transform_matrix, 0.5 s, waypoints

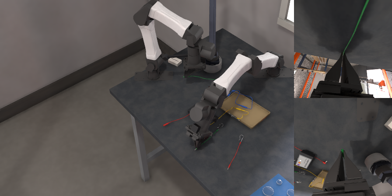R 159 -135 87, -7 2 -100, -100 -8 7, 6. L 526 -87 14, 41 -38 -83, 68 73 0, 4. Camera 1558 -123 1343, -70 -11 -70, -6 99 -9
right matrix: 0.074 -0.995 -0.067 0.159 -0.997 -0.076 0.020 -0.135 -0.025 0.065 -0.998 0.087; gripper: 0.006
left matrix: -0.610 0.681 0.406 0.526 0.566 0.732 -0.378 -0.087 -0.555 -0.001 -0.832 0.014; gripper: 0.004

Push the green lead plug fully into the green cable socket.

right matrix: -0.473 -0.865 -0.165 0.185 -0.881 0.463 0.095 -0.124 -0.006 0.191 -0.982 0.091; gripper: 0.000
left matrix: -0.576 0.703 0.417 0.523 0.625 0.708 -0.330 -0.070 -0.527 0.070 -0.847 0.036; gripper: 0.000
